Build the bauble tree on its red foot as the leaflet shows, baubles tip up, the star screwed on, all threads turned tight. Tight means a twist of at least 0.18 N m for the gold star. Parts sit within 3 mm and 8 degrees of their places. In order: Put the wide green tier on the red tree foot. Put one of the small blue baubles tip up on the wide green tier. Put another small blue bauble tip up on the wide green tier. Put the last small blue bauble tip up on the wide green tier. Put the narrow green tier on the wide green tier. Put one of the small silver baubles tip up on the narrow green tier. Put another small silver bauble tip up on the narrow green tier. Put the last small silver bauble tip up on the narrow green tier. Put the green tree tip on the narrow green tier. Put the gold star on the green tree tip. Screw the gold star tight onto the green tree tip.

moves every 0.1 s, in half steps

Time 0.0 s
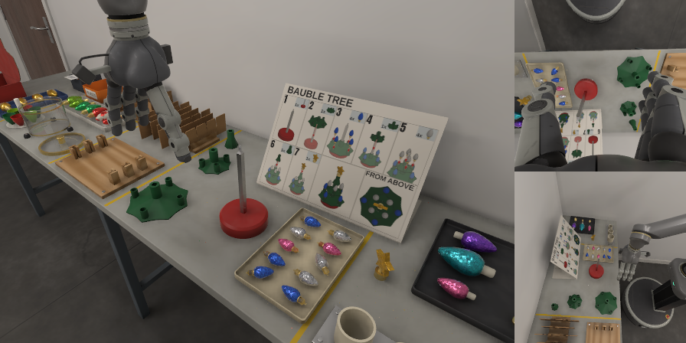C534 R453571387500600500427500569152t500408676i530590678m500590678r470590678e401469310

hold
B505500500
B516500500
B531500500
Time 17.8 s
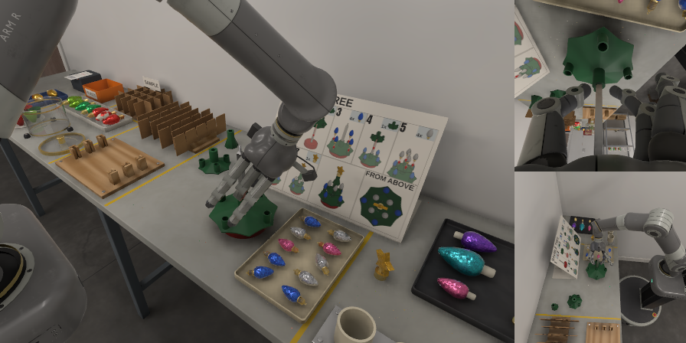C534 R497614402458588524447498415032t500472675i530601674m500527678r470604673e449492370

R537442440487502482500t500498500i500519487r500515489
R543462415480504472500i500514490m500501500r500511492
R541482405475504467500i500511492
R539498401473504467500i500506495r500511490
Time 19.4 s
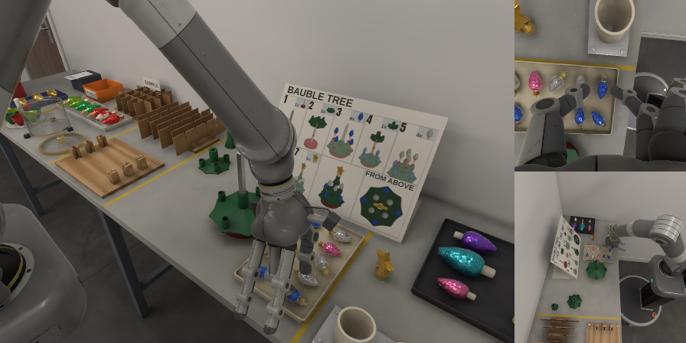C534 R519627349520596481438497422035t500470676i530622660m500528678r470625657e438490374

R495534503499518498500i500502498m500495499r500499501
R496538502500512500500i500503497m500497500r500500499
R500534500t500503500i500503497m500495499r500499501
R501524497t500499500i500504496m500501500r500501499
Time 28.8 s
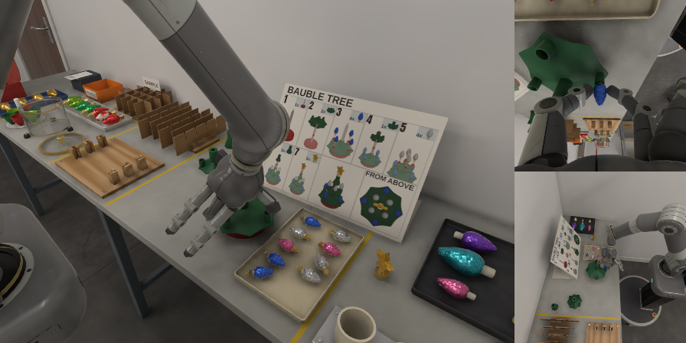C534 R483623390471591528432500427023t500475676i530625657m500522678r470624657e441483364

Rt500501500m500499499
Rt500502499i500498502m500495498r500498502
Rt500504498i500493506m500492497r500494505
R500492500i500493506r500493506
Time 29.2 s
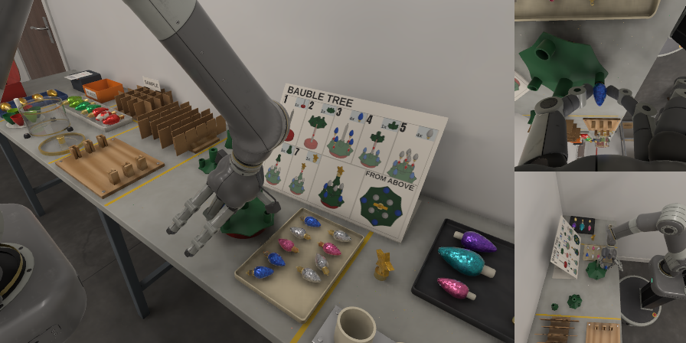C534 R483623390470591528432500427021t500476675i530621660m500520678r470621660e441483364

R500470500i500492506r500492506
R512452497500496500500t500504499i500492506r500492506
R540442492499484498500i500492506r500492506
R573446494497468495500i500492505r500492505
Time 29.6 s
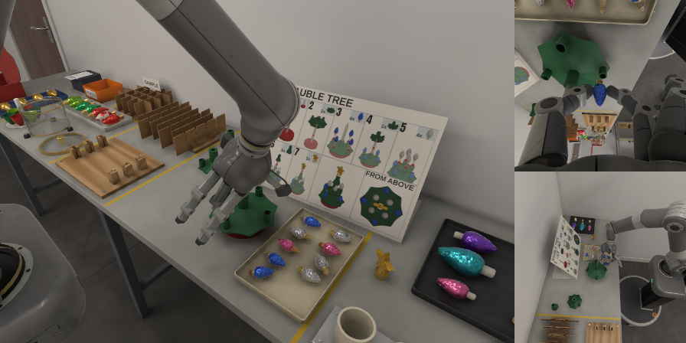C534 R489612388470592525438501422021t500476675i530612667m500520678r470611667e439480360

R592456507497452495500i500492505r500492505
R594470528496442495500i500494504r500492505
R579484553496434497500i500494503r500493504
R555494573498430501500
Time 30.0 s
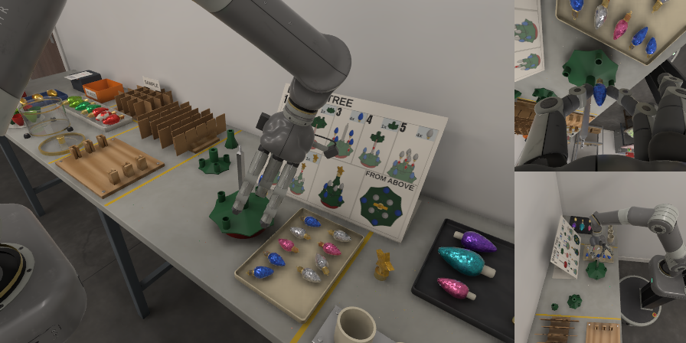C534 R507606396465593507480500402021t500476675i530603672m500520678r470602673e449488366

R527506589499432503500
R499520598500438504500i500498501r500498501
R473534595501450506500
R466542576501464506500
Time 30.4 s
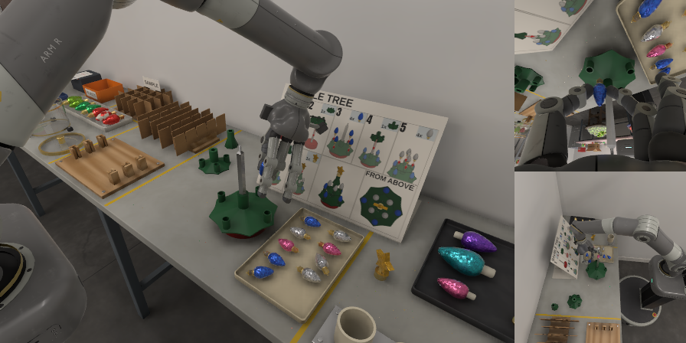C534 R506611416461592490523499403021t500476675i530600674m500520678r470600674e456502377

R476544543502480504500
R487538515503492501500
hold
R500504500
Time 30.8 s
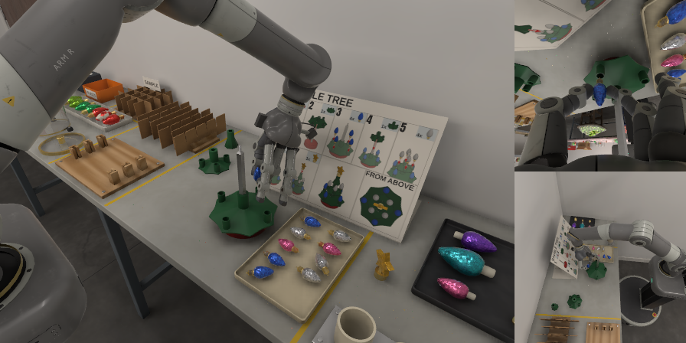C534 R503617420461591488529500404021t500476675i530600674m500520678r470600674e456507381

hold
hold
R500506500
R500512500
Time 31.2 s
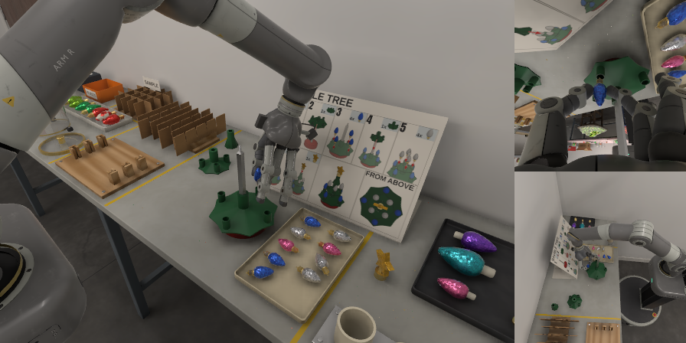C534 R503618420461591489529500404021t500476675i530600674m500520678r470600674e457507381

R502520499
R502522499
R503520501
R504514503
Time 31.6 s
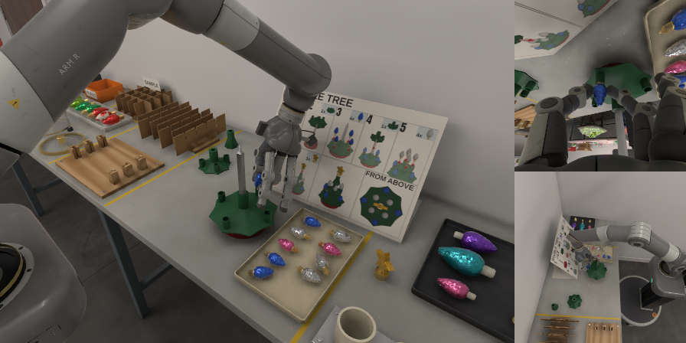C534 R504623420461591488529500404021t500476675i530600674m500520678r470600674e458510382

R504506503
hold
hold
Rt500503499m500495499
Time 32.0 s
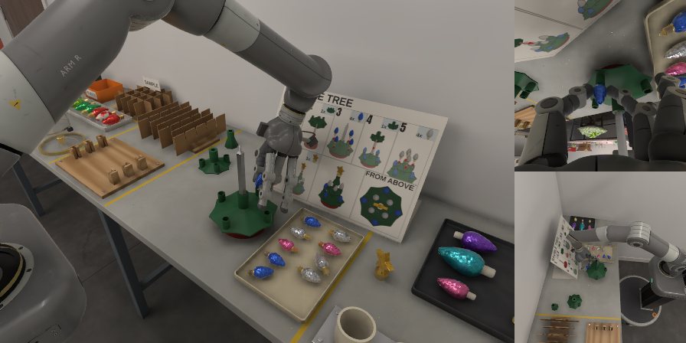C534 R504623420461591489529500404021t500476675i530600674m500520678r470600674e458511383

Rt500501500m500498500
Rt500499500m500501500
Rt500498500m500502500
Rt500496500m500503500
